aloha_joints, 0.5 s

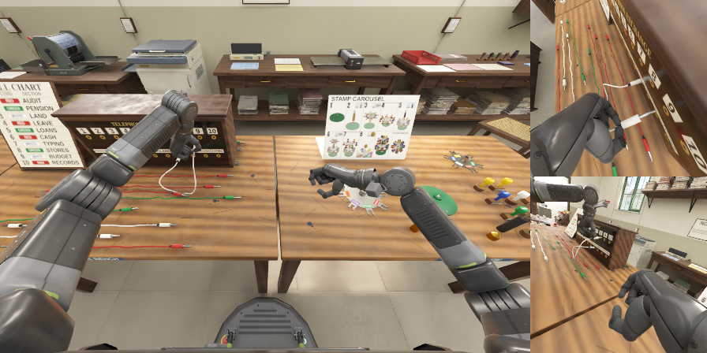R joints 22 47 -19 111 84 -54 -6, 450 -162 155, 1 53 -85, 77 53 34, 7, tips 18 31 106, 18 63 108, 7 44 74, -10 40 66, -21 39 60. L joints 72 30 -57 70 46 -106 131, 612 270 169, 28 -33 -90, 13 -92 37, 0, tips 17 -37 107, 19 -53 108, 6 -46 63, -10 -43 56, -22 -42 51. Torso joints 319. Base. Head 0 46. Camera 84 0 610, 68 0 -73, 0 -100 0
[1.252, 0.529, -0.988, 1.227, 0.797, -1.842, 2.288, 0.00, 0.017, -0.037, 0.107, 0.019, -0.053, 0.108, 0.006, -0.046, 0.063, -0.010, -0.043, 0.056, -0.022, -0.042, 0.051, 0.383, 0.824, -0.334, 1.931, 1.469, -0.946, -0.102, 0.07, 0.018, 0.031, 0.106, 0.018, 0.063, 0.108, 0.007, 0.044, 0.074, -0.010, 0.040, 0.066, -0.021, 0.039, 0.060, 0.319, 0.000, 0.000, 0.000, 0.001, 0.800]

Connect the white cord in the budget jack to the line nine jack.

[1.308, 0.471, -1.000, 1.062, 0.830, -1.855, 2.147, 0.00, 0.018, -0.044, 0.103, 0.020, -0.046, 0.105, 0.006, -0.046, 0.063, -0.010, -0.043, 0.056, -0.022, -0.042, 0.050, 0.384, 0.825, -0.334, 1.931, 1.469, -0.946, -0.102, 0.07, 0.018, 0.031, 0.107, 0.018, 0.062, 0.108, 0.007, 0.044, 0.074, -0.010, 0.040, 0.066, -0.021, 0.039, 0.060, 0.319, 0.000, 0.000, 0.000, 0.002, 0.800]
